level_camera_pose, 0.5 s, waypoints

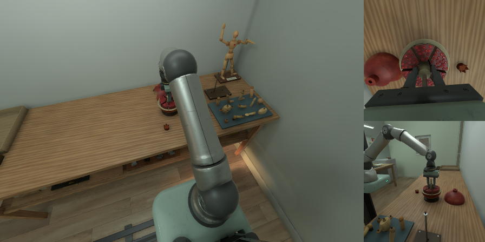R -83 618 667, 0 100 0, 23 0 -97, 36. Camera 737, 0 79 61, 100 0 0
R479655417500600500523500403036

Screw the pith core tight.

R479654417500600500595500470036
